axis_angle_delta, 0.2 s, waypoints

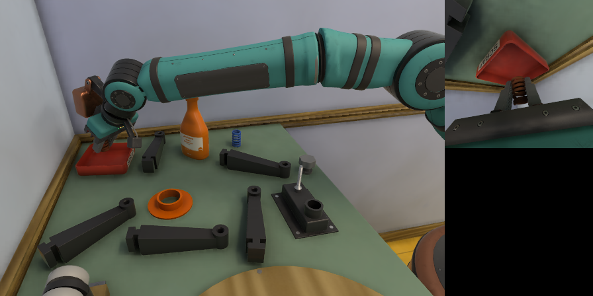R 1172 -135 63, 53 -30 -79, 48 87 0, 25. Camera 837 494 424, 4 -86 -50, -100 -4 -1

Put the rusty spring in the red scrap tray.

position: 0.4 -0.4 -3.7; rotation: -0.31 0.24 0.92 0.1; gripper: 1.5
